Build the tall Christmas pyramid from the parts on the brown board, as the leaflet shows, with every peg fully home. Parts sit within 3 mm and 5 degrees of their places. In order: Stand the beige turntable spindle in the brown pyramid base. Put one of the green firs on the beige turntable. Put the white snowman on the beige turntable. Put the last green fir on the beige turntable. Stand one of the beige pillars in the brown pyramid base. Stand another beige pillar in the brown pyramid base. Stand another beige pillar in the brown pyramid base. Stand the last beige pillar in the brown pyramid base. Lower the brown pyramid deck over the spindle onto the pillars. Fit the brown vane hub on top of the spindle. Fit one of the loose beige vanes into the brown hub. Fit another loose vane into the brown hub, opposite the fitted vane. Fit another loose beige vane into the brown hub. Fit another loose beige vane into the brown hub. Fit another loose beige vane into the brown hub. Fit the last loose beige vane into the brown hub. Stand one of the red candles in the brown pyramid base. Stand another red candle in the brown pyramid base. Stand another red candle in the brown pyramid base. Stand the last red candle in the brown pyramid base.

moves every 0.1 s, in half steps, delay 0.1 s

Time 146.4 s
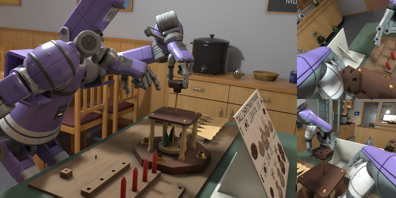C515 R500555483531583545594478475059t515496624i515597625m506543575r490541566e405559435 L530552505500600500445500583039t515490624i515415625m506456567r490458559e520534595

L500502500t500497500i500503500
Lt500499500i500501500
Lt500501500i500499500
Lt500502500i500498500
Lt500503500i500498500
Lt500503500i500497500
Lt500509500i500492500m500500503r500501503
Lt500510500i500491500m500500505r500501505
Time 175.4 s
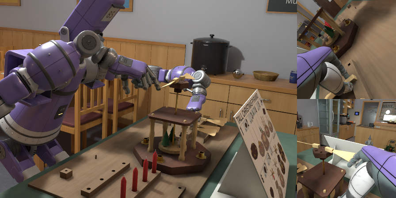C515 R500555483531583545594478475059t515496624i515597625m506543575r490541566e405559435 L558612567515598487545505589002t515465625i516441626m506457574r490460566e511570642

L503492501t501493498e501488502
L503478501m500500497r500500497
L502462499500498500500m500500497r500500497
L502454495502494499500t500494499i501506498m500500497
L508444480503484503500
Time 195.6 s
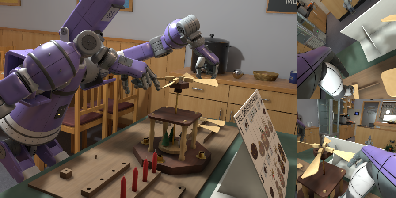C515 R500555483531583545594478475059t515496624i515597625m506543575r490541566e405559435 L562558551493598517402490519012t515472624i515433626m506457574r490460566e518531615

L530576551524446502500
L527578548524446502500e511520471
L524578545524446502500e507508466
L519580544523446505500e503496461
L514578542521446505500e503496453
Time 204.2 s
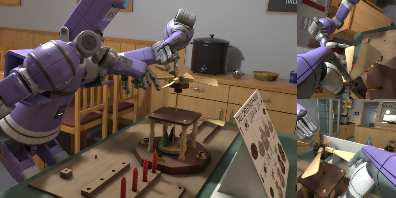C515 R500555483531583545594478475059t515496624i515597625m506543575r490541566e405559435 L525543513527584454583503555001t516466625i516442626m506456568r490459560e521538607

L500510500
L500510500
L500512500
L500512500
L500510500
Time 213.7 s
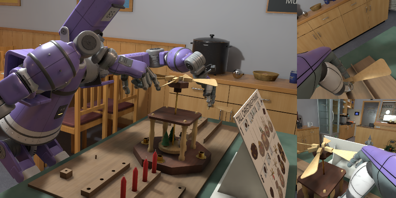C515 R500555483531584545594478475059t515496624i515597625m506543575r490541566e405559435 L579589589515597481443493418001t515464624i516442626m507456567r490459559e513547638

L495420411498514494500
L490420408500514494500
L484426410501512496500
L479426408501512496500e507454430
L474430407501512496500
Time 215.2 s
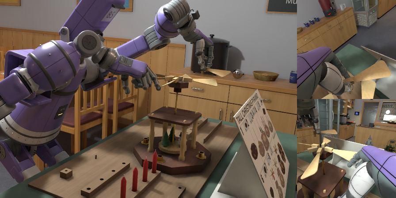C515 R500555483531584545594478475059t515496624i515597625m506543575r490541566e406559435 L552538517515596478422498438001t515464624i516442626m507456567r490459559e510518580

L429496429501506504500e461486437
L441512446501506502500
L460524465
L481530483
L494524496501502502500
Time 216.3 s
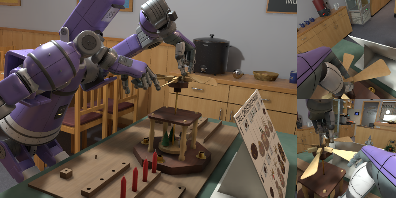C515 R500555483531583545594478475059t515496624i515597625m506543575r490541566e406559435 L535541500511597479419497442001t516465624i516442626m507456567r490458559e504517566

L497506503495498491500
L499506503495498493500
L499506503495498493500
L496506501495498493500
L498508501
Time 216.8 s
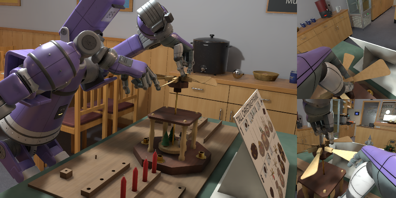C515 R500555483531583545594478475059t515496624i515597625m506543575r490541566e406559435 L535543500518595475420500441001t516465624i516442626m507456567r490458559e505518569

L500510500
L500512500
L500510500
L500510500
L500510500
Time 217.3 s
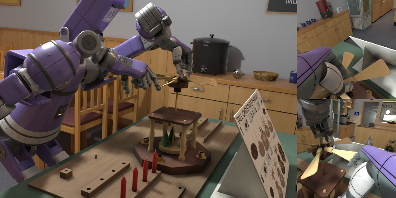C515 R500555483531583545594478475059t515496624i515597625m506543575r490541566e406559435 L535545500520595474420501440001t516465624i516442626m507456567r490458559e506519570

L499512498e501500502
L499510498
L500506500
hold
hold
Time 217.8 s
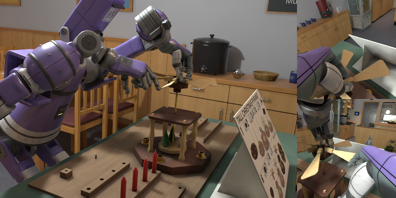C515 R500555483531583545594478475059t515496624i515597625m506543575r490541566e406559435 L535548500520595475420501440001t516465624i516442626m507456567r490458559e507519570

hold
R495510504505494502500t500506500i500493500 Lt500497499i500504499
R487522506508488504500t500512500i500488500 Lt499500500i500501500
R483542506508482506500t500512500i500487500 Lt500501500i500499500
R481562500508480506500t500512500i500487500 L500498500t500502500i500498500
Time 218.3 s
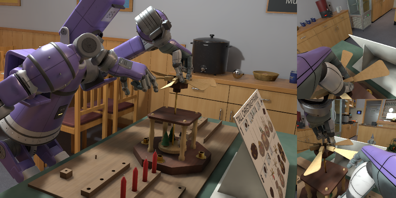C515 R499557484528583549596480478050t515502624i515590625m506543575r490541566e404560435 L535548500520595475420501440002t516465624i516442626m507456566r490458559e507519570

R496578476508482506500t500511500i500487500 L497488503t500502500i500497500
R512588449509488507500t500511500i500488500 L496478506500502500500t500503500i500497500
R530588433514492510500t500509500i500489500 L499474509504514501500t500506500i499494500m500500502r500501503
R540584425517498511500t500509500i500495500 L505474515509528501500t500505500m500502504r500501505
R547582422517500511500t500501500i499500500 L513472525515542501500m500502504r500501505
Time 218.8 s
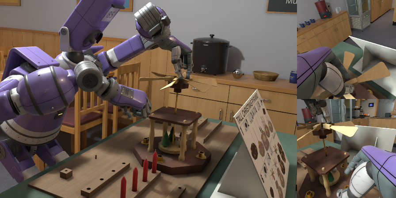C515 R499576476516579559599488490023t515519624i515571625m507543575r490541566e398567436 L534544501519595475418501443008t516469625i516438626m507456567r490458560e507518571

R550578425515502512500t500503499i500495499m500500498r500500499e546530505 L521470535520552502500m500501504r500501504
R546568442512502511500t500501500i500498500m500501500r500499500 L530474543520560502500
R539560459509502507500t500501500i500499500 L533480548519562500500e521502579
R526548485506502504500t500505499i500496499m500500499r500500499 L537486551516562497500m499499502e520506582
R513534502t500503500i499500500m499500500r500501500 L538490550515562495500
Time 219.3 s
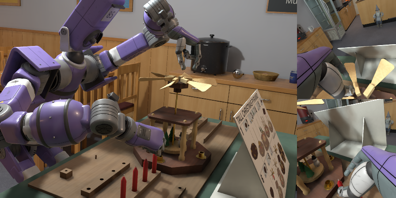C515 R510595460509572569599498489017t515523624i515567625m507544574r490540566e410576438 L539538511508598484401506487012t515473624i515434626m507458572r490460566e511517587

R505516507500500500500t500503500i500497500m500500499 L540496550512564492500
Rt500499501i500502501m500500501r500500501 L542502547511566488500m500499501
Rt500500501 L541510545508564487500
R500498500 L540516543505564484500
Rt500501500 L539524539502562480500e510552577
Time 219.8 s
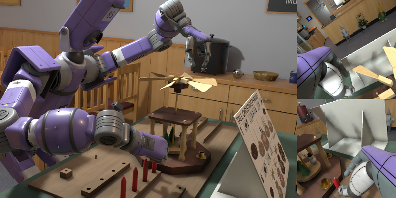C515 R512599460508571570599499489014t515526625i515566626m506544574r490541566e411578438 L550537523510599490411513543013t515473624i515434626m506457574r490460566e516524607

L537532534499562479500e505552570
L535540528498562477500
L533548522495560474500
L531554515493558473500
L529562509491558474500
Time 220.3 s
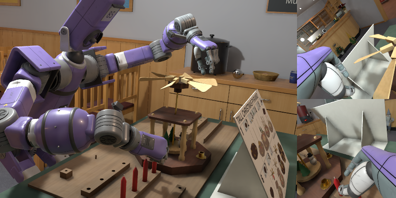C515 R512599460509571570599499489013t515527625i515567626m506543574r490540566e411578438 L560546531522596481451527583013t515473624i515434626m506456574r490460566e518539624

L526570502490558472500
L521576495490556472500
L519586487490556472500
L517588481489554474500
L517592477490552476500e509566470
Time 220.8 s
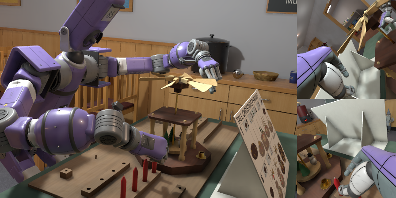C515 R512599460509571570599499489013t515527625i515567626m506543574r490540566e411578438 L566564530530587460505540591013t515473624i515434626m506456574r490460566e518557629

L517594477490548476500e509562459
L516588480491542480500e508558451
L516572486490536484500e508544449
L517554494494528489500
L516534503495518493500
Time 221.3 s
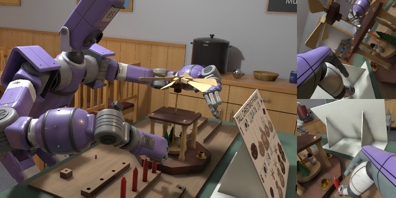C515 R512599460509571570599499489013t515527625i515567626m506543574r490540566e411578438 L570586524524577441547544577013t515473624i515434626m506456574r490460566e520572619

L510516503
hold
hold
hold
R501508508
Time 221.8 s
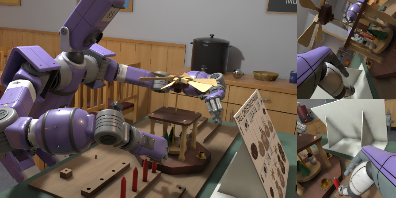C515 R512599460509571570599499489013t515527625i515567626m506543574r490540566e411578438 L572590524522575438555544571013t515473624i515434626m506456574r490460566e521574614

R501516516501502502500
R503522522
R504524524
R503522522
R501518516
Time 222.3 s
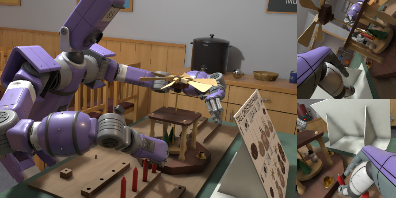C515 R513604465508571570599500488014t515527625i515567626m506544574r490540566e411579439 L572590524522575438555544572013t515473624i515434626m506456574r490460566e521574615

hold
R499502504
hold
hold
Rt500503500i500497500
Rt500506500i500494500
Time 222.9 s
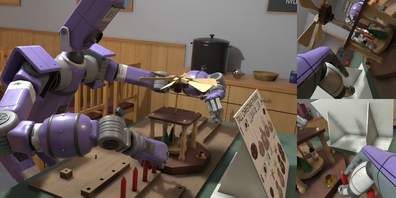C515 R513605467509571570599500488013t515527625i515567626m506544574r490540566e411580439 L572590524522575438555544572013t515473624i515434626m506456574r490460566e521574615

hold
Rt499505500i500494500
Rt500505500i501494500
Rt500505500i501494500
Rt500502499i500497499
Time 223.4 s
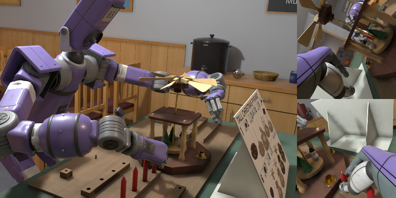C515 R513605467509571570599500488003t515533625i516559626m506544574r490540566e411580439 L572590524522575438555544572013t515473624i515434626m506456574r490460566e521574615

Rt501506497i501493497m500500498r500500498
R500498500m500500497r500500497
R500486500t500508498i501493498
R500472500m500500497r500500497
R502462499500498500500
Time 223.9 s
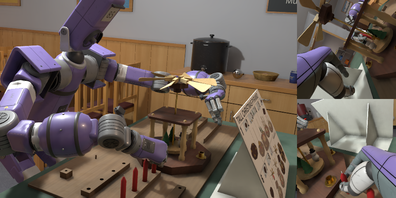C515 R513603467509571570599500488002t515534624i516558626m507544571r490540563e411580439 L572590524522575438555544572013t515473624i515434626m506456574r490460566e521574615

R509464497t501507498m500500497r500500497
R530470494499496498500
R554474492499494496500i501492498m500500497r500501498
R584476492498494494500
R604476496496494495500e612486531
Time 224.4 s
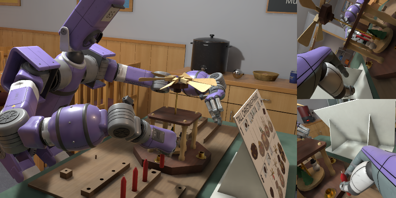C515 R521595465507571570600498491002t515534624i516558626m507544567r490541560e418578440 L572590524522575438555543572013t515473624i515434626m506456574r490460566e521574615

R613476510496494495500e620474541
R611474527496494495500
R602470551497492499500
R590468571499492503500
R561474585499492504500
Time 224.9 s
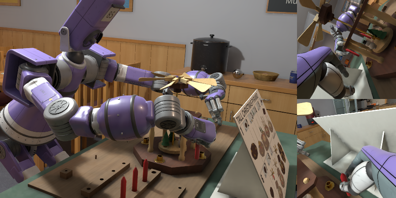C515 R548588472504572570600496499002t515534624i516558626m507544567r490541559e449572452 L572590524522575438554543572013t515473624i515434626m506456574r490460566e521574615

R536484591501492504500
R515502581504494505500
R504518562503496503500
R500530536501496502500
R498530513
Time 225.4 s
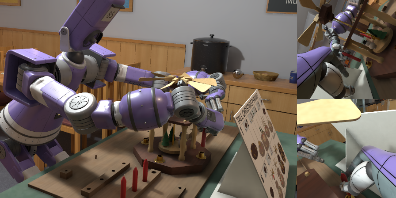C515 R554588492497571571600500505002t515534624i516558626m507544567r490541559e460570461 L572590525522575438555543572013t515473624i515434626m506456574r490460566e521574615

R498520501e497504497
hold
R500500500
Rt502507499
hold
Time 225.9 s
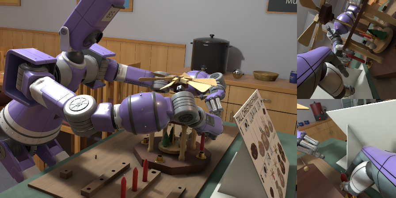C515 R554591492496571571600500505002t515534624i516558626m507544567r490541559e459572461 L572590524522575438555544572013t515473624i515434626m506456574r490460566e521574615

R500502500
R500506500502500499500
R500508500
R501508502502500499500
R501508502
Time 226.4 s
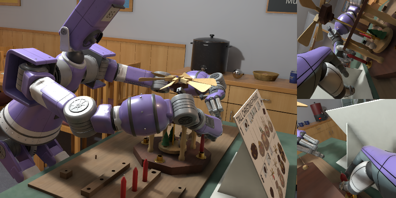C515 R554592492497570571600499505002t515534625i516558626m507544567r490541559e459573461 L572590524522575438555544572013t515473624i515434626m506456574r490460566e521574615

R500510500
R500510500
R500510500
R500512500
R500512500
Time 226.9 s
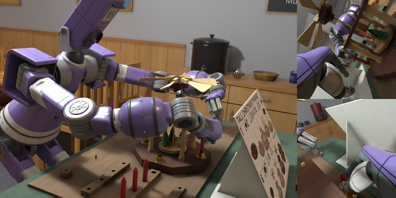C515 R554595493497570571600499506002t515534625i516558626m507544567r490541559e459574461 L572590524522575438555544572013t515473624i515434626m506456574r490460566e521574615

R500512500
R500510500
hold
R500502500
hold
hold
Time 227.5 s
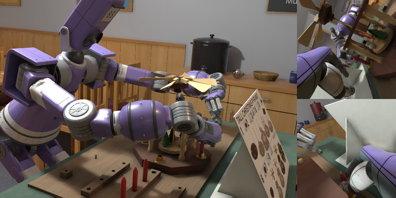C515 R554597493497570571600499505002t516534625i516558626m507544567r490541559e459576461 L572590524522575438555544572013t515473624i515434626m506456574r490460566e521574615

Rt500504499i500496499
Rt499500500i500499500
Rt500499500i500501500
Rt500498500i500502500
Rt500498500i500502500
Rt500497500i499503500
Rt500493499i499508499m500500502r500499503
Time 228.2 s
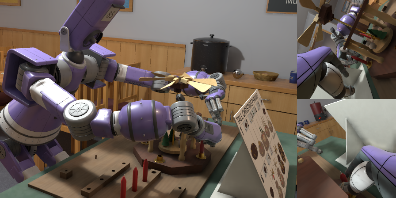C515 R554597493497570571600499505006t515532625i516560626m507544567r490541559e459576461 L572590524522575438554544572013t515473624i515434626m506456574r490460566e521574615

Rt500495499m500501503r500499504
Rm500501504r500499505
Ri500502500r500500504
Rm499500502
Rm499500502
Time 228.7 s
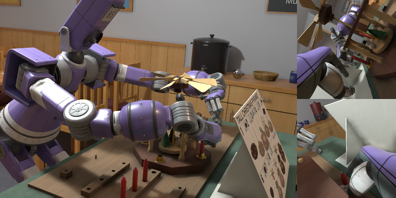C515 R554597493497570571600499505015t515526624i515568625m507545571r490540565e459576461 L572590524522575438555544572013t515473624i515434626m506456574r490460566e521574615

R502494493i500499500
R502484482m500500502
R500476477496498499500
R500476477489494499500
R500472475480486496500m500499501
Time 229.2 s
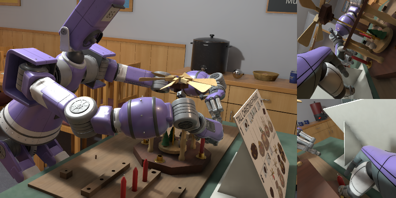C515 R554594489496571570600499506015t515526624i515568625m506544573r490541566e459573462 L572590524522575438555543572013t515473624i515434626m506456574r490460566e521574615

R499464466468476492500
R496456457457468487500
R491450448452464485500
R484448442449462480500
R480450441450462477500
